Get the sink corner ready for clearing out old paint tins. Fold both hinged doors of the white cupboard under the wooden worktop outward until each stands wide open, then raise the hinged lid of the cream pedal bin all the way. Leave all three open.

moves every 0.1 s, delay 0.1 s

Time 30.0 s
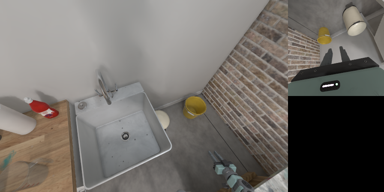C558 R626738275497567574400500496030e582660213 E500558

B531450482
B529452483
B528453484
B527455485
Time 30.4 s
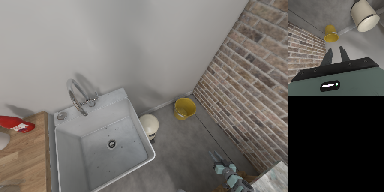C558 R626738275497567574400500496030e582660213 E500558

B526458485
B525460486
B524462487
B522465488
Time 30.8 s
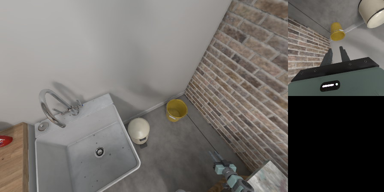C558 R626738275497567574400500496030e582660213 E500558

B520467488
B519469489
B517472490
B516475491
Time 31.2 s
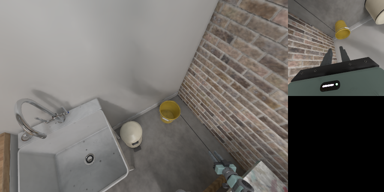C558 R626738275497567574400500496030e582660213 E500558

B514477492
B513480493
B511483494
B509485495
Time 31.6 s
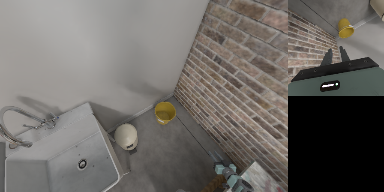C558 R626738275497567574400500496030e582660213 E500558

B507488496
B506491497
B504494498
B502496498
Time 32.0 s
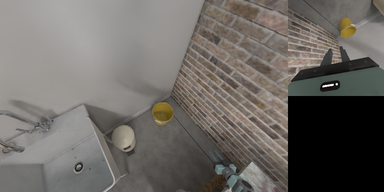C558 R626738275497567574400500496030e582660213 E500558

hold
hold
hold
hold
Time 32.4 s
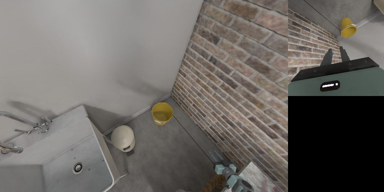C558 R626738275497567574400500496030e582660213 E500558

R498501501
R494504504499498500500
R488508508498497500500
R484510512498496499500
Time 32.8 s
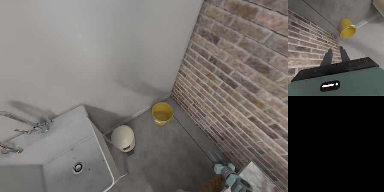C558 R624739277495568573400500494030e581661214 E500558

R477514514498494499500
R472516517497493499500
R466518520497492498500
R457521521497490498500
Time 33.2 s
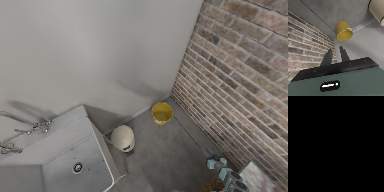C558 R613746284490571569401501484030e575666217 E500558

R452522522497490498500
R448521522497489498500
R441522520498488499500
R437520520499488498500e472513505
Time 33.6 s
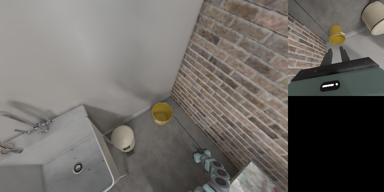C558 R590755293480574564405503468030e564673220 E500558

R431520517499488498500e470514501
R425518513499487499500e468516497
R423514510500487500500e466517495
R420512504501487500500e467514491
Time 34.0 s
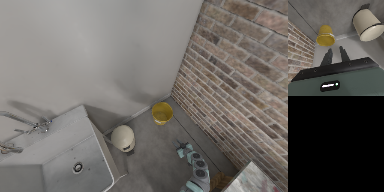C558 R560763299470576558413504451030e551679219 E500558

R418509499502487501500e469511487
R418507493502488502500e470511484
R421502490503489502500e472510482
R422498485503489503500e474507480
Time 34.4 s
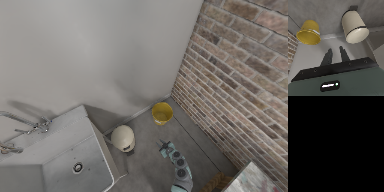C558 R525766298459574554423504436030e538684213 E500558

R426495480502490504500e477504478
R432492479503491504500e480503478
R438491476503491504500e483501477
R443488475502492505500e486499478
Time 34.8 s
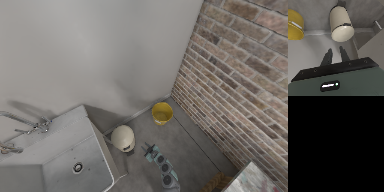C558 R496763289449570550432504426030e529685203 E500558

R450487474502493505500e489498478
R457486476502494505500e491497480
R463486477502495504500e493497481
R469487480501496504500e495497484
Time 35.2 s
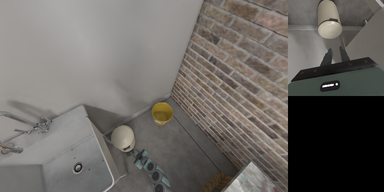C558 R477757278441565547439502421030e525683194 E500558

R474489482501497504500e497497486
R480491485501498503500e498497489
R486493489501498502500
R492495494
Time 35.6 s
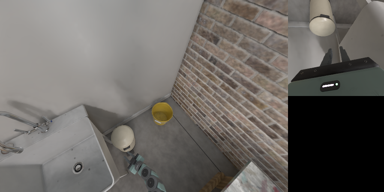C558 R468753272437563546441500419030e524682189 E500558

R496498497500499501500
R499499499
hold
hold
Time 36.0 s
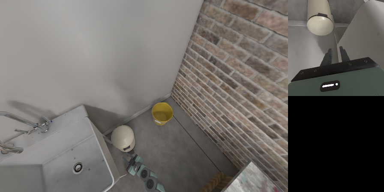C558 R467752271436562545442500419030e523682189 E500558

hold
R500501500
R500505500e501505500
R500510500e501510500
R500514500e500514499
R500518500e500518499
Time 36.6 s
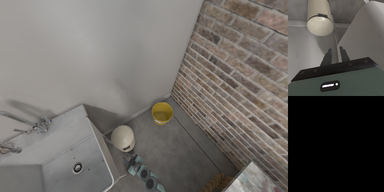C558 R467752271436562545442500418030e524683189 E500558

R500522500e500522500
R500526500e500524500
R500528500e499525501
R500525500e499523500
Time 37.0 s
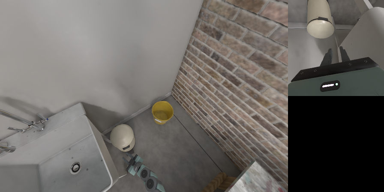C558 R467753271436562545442500419030e523684189 E500558

R500522500e500521499
R500521500e500521499
R500522500e500522500
R500522500e500522500
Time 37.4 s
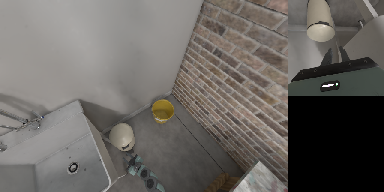C558 R467754271436562545442500419030e523684189 E500558

R500522500e500522500
R500523500e500522500
R500521500e500521500
R500519500e501520499
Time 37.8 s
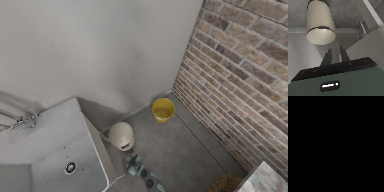C558 R467754271436562545442500418030e523684189 E500558

R500520500e501521499
R501524500e500523500
R500524500e500523500
R500522500e500522500
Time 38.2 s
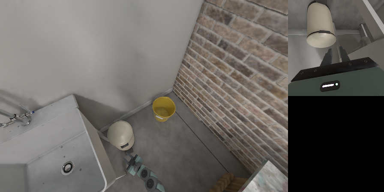C558 R467754271436562545442500419030e523684189 E500558

R500522500e500522500
R500522500e500522500
R500521500e500522499
R500521500e500522499
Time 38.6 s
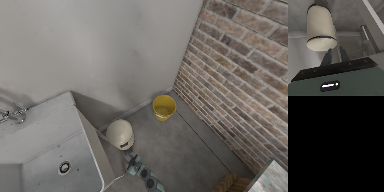C558 R467754271436562545442500419030e523684189 E500558

R500522500e501522500
R500521500e501521499
R500517500e501520498
R500512500e501514498
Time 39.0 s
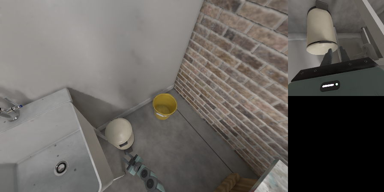C558 R467753271436562545442500419030e523683189 E500558

R500506500
R501502500
R500501500
hold
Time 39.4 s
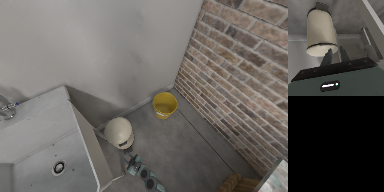C558 R467752271436562545442500419030e524682189 E500558

hold
hold
R500513505501500501470
R499527511
R498539519501501501500
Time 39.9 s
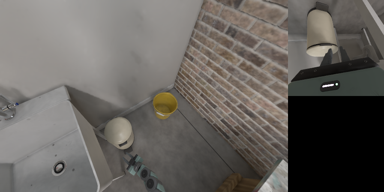C558 R467756272435561546442500418030e522685192 E500558

R499544523
R498543523500501500500
R497537521500500500500
R494527519
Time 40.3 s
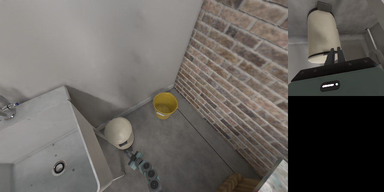C558 R465773282434558548441500419003e514694207 E500558

R493518517
R493513514
R494508513
R494503512
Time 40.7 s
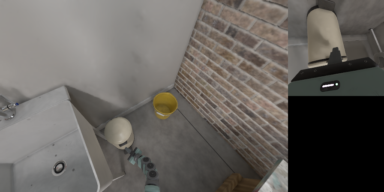C558 R462780289434558548441500419000e511695218 E500558

R494497513
R495491510
R497486506
R499484501
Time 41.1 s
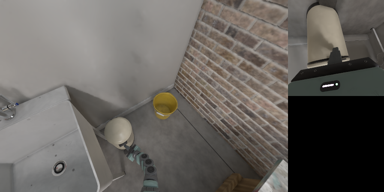C558 R460778293435559547441500419000e511695219 E500558

R499483500
R500480501
R499477503
R497470507e511492493
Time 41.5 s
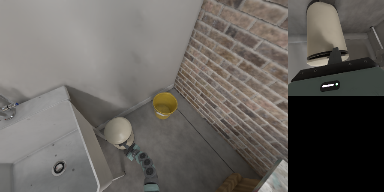C558 R460770294435559547441500419000e513692215 E500558

R495465511501501501500e512491496
R491458517
R488452524502501502500
R485449529
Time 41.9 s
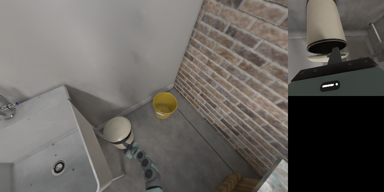C558 R458755298435559548441500420000e518687214 E500558

R484452532502501503500
R483455535
R481457539502501503500
R480460542
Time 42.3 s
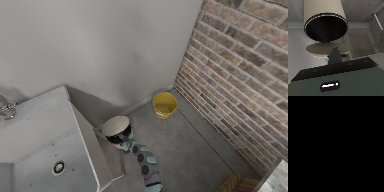C558 R452735311434557550440500420000e516683224 E500558

R479464544501502502500
R478469546501502502500
R476474547502501502500
R476480548
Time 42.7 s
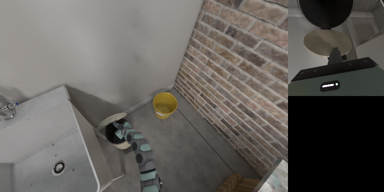C558 R443721329434554552438500421000e508680241 E500558

R476485548501501501500
R479491543
R483496534
R488499524
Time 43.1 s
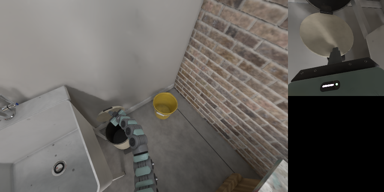C558 R433715349433552553438500422000e499676258 E500558

R493502515
R497500508
hold
hold
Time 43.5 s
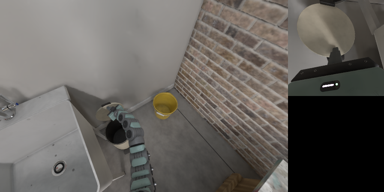C558 R430715354433552553438500422000e497675263 E500558

hold
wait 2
R501501501
hold
hold
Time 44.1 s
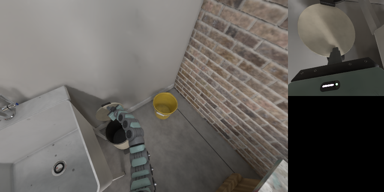C558 R430715354434552553438500422000e497675263 E500558

hold
R511499492500501500540
R522498482500501500540
R533496472500500500540
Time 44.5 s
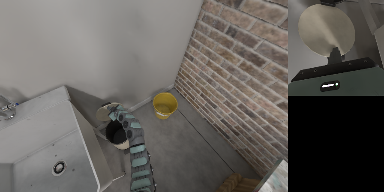C558 R433715352434553554437500423000e501676258 E500558

R536494469500499500540
R538492468500499501540
R538493470500500501540
R531493473500500501540
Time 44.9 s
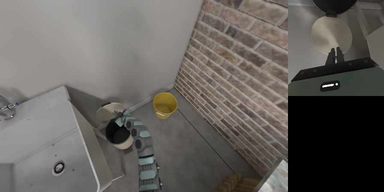C558 R449712340434553554437500423017e513677244 E500558

R523494480500499500540
R513496490500499500540
R505498498500499501540
R500499500500500501540
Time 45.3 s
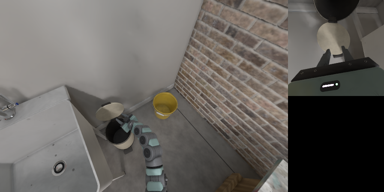C558 R457711332434553554437500422053e518677239 E500558

R499500500500500500540
R499500499500500500540
R500500501500500500534
hold
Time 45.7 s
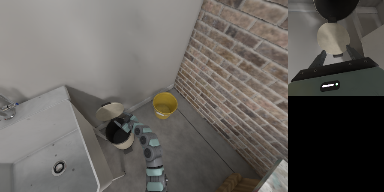C558 R457710332434552554437500422089e518677239 E500558

R500500500
hold
hold
hold
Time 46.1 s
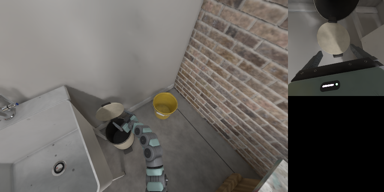C558 R457711333434553554437500422110e518677239 E500558

hold
hold
hold
hold
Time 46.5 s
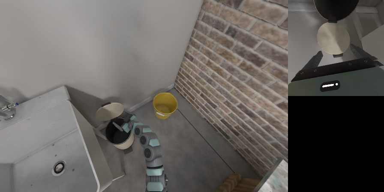C558 R457711333434553554437500422110e518677239 E500558

hold
hold
hold
hold
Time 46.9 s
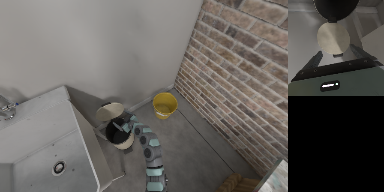C558 R457711333434553554437500422110e518677239 E500558

done
